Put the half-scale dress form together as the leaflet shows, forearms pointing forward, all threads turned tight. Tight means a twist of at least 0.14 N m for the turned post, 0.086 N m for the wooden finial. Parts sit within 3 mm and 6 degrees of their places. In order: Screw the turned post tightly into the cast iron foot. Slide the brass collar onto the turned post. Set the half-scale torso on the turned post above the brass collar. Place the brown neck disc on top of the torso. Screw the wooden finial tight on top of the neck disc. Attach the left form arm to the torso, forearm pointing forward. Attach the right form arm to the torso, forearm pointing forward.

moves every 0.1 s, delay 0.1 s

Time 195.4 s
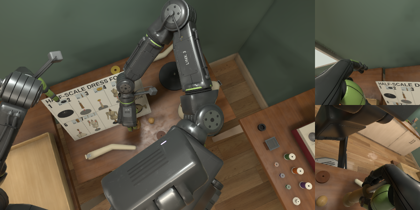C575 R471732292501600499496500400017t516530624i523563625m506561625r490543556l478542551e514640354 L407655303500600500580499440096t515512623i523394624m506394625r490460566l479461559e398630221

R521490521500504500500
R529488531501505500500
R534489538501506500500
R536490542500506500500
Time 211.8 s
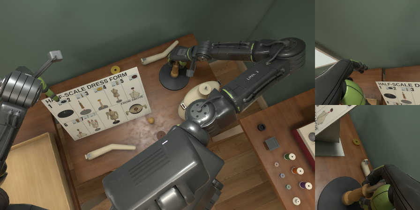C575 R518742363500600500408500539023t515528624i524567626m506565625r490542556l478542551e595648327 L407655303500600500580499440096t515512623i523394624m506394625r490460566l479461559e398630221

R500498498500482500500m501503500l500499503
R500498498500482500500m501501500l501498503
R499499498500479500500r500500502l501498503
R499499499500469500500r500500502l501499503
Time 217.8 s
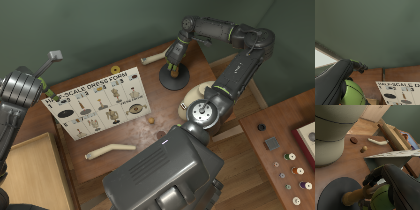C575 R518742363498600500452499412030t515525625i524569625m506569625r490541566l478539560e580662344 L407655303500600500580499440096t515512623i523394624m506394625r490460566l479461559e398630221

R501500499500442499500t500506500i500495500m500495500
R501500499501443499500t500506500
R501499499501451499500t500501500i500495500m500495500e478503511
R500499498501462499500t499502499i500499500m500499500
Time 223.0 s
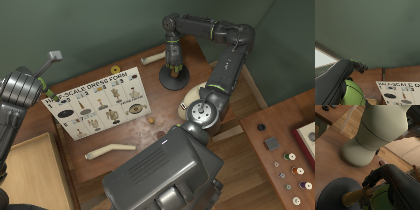C575 R518742363498600499527499404023t515527625i524564626m506565626r490540566l478539560e567667351 L407655303500600500580499440096t515512623i523394624m506394625r490460566l479461559e398630221

R500499498501474499500t500507497i499497498m500498498r500500499l500500499
R500498498501500499500t500513496i499495498m500496498r500500497l501500497
R501499498501523500500t500514496i499492498m500494498
R502498498501542500500r500500497l501501497
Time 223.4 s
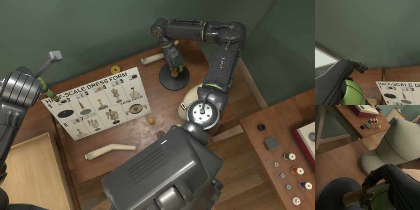C575 R518742363500600499560499420019t515529624i524563625m507563625r490540565l479539558e563668353 L407655303500600500580499440096t515512623i523394624m506394625r490460566l479461559e398629221

R501498498500553500500t502514496r500500497l501501497
R501498498500557500500m499495498r500500497
R501498499501557500500t504514496r500500497l500500498
R501498499501558501500
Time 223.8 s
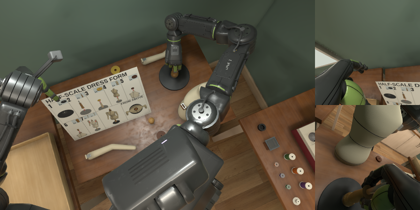C575 R518742363499600499493499400018t513529624i524561625m507562625r490540561l479540555e572666349 L407655303500600500580499440096t515512623i523394624m506394625r490460566l479461559e398629221

R501498498501558501500r500501497l500500498
R501498498501558500500
R501498499501556500500e528483472
R501498499501552501500r499501499l500501499
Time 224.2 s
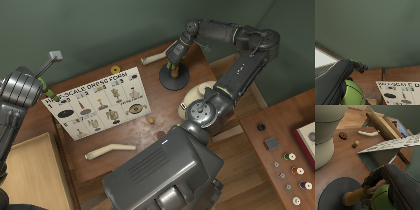C575 R518742363500600500420500440018t514529624i524562625m506562625r491541558l479540552e586658339 L407655303500600500580499440096t515512623i523394624m506394625r490460566l479461559e398630221

R502498499501548501500
R501498499501536501500
R501497498501520500500r500501499l500501499
R501497499501511500500
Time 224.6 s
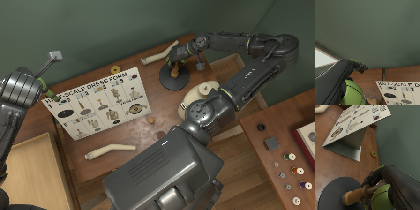C575 R518742363500600500400500504018t514530624i524563626m506563625r490542557l479541552e593651330 L407655303500600500580499440096t515512623i523394624m506394625r490460566l479461559e398630221

R500498499501509500500
R501497498501509500500t503512497i498492497r500501499
R501497498501508500500
R500498499500508500500
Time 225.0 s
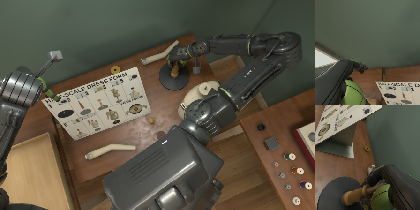C575 R518742363500600501402500520018t515530624i524563626m506563625r490542556l478542551e593647330 L407655303500600500580499440096t515512623i523394624m506394625r490460566l479461559e398630221

R501497499500509500500
R501497499501509500500
R500497498501508500500e493489504
R500497498500508500500e498497501
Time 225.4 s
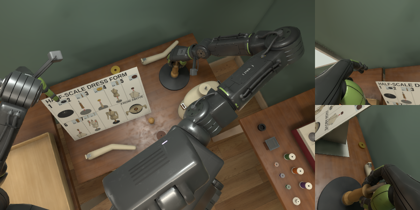C575 R518742363500600501405500532018t516531624i524564625m506563625r490543556l478542551e590641331 L407655303500600500580499440096t515512623i523394624m506394625r490460566l479461559e398630221

R500497499500509500500e504505497
R500497498500509500500
R500498498500514500500e515518489
R500498498500521500500
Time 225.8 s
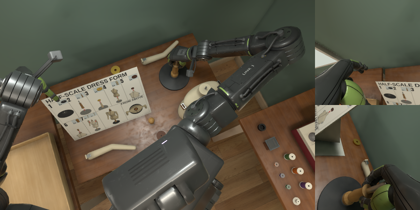C575 R518742363500600500410500544018t516531624i524564625m506563625r490543556l478542551e591643330 L407655303500600500580499440096t515512623i523394624m506394625r490460566l479461559e398630221

R500497498501515500500t500506499i499495499m500497499
R500498498501497500500t500501500i500499500m500499500
R500498498500483500500t500498500i500502500m500502500e488482510
R500498499500482500500t500496500i500504500m500504500e487480511
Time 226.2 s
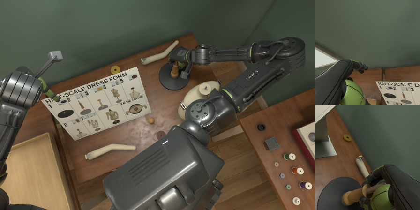C575 R518742363500600501417500556019t516530624i524564626m506563625r490543556l478542551e595649327 L408655303500600500580499440096t515512623i523394624m506394625r490460566l479461559e398629221

R499498498500486500500t500496500i500503500m500504500
R499498499500489500500m500503500e486484511
R501500500500491500500t500498500m500502500r500499502l500499501
R500499499501491500500r500498506l501498505e503508499
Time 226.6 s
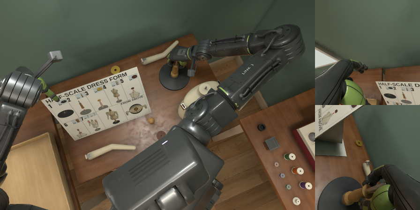C575 R518742363500600500407500536027t516526624i524568626m506568625r490543556l478542551e589640332 L407655303500600500580499440096t515512623i523394624m506394625r490460566l479461559e398629221

R499499497500489500500r500499504l500499504
R500499498500489500500t499499500r500499507l500499503
R500498498500489500500l501498503
R500499498500490500500r500499504l501498503
